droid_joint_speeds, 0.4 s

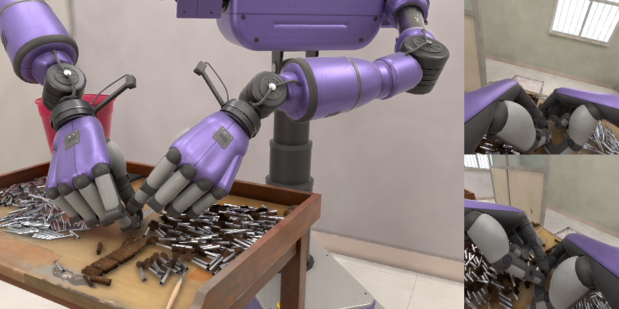R joints -21 102 -18 116 -3 -9 133, 607 -577 8, 11 47 -88, 97 -24 0, 0, tips 29 62 195, 31 97 198, 11 79 110, -17 75 98, -38 74 89. L joints 66 -20 -90 61 34 -34 94, 611 -571 57, -25 -68 -69, -94 34 0, 0, tips 27 -66 217, 28 -96 219, 11 -76 125, -17 -70 111, -37 -69 100. Torso joints 412. Camera 1466 -625 367, -93 26 -25, 27 96 0

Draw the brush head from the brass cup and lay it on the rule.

[0.00, 0.00, 0.00, 0.00, 0.00, 0.00, 0.00, 1.00, 0.000, 0.000, 0.000, 0.000, 0.000, 0.000, 0.000, 0.000, 0.000, 0.000, 0.000, 0.000, 0.000, 0.000, 0.000, 0.00, 0.00, 0.00, 0.00, 0.00, 0.00, 0.00, 1.00, 0.000, 0.003, 0.001, -0.002, -0.001, 0.000, 0.000, -0.004, -0.014, 0.001, -0.005, -0.013, -0.002, -0.004, -0.010, 0.000]
